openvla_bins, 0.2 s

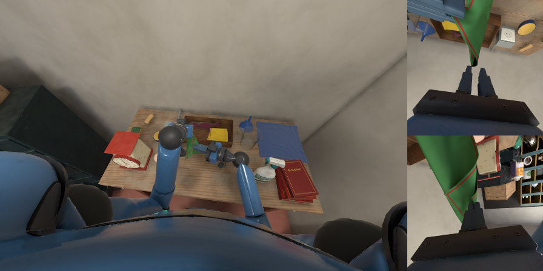R -38 57 680, -90 -23 37, -40 76 -51, 2. L -81 -44 644, 9 -23 97, -99 -10 7, 18. Base. Camera 879, 0 -56 -83

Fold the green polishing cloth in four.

133 122 119 126 132 132 3 127 128 127 128 127 128 124 128 128 128
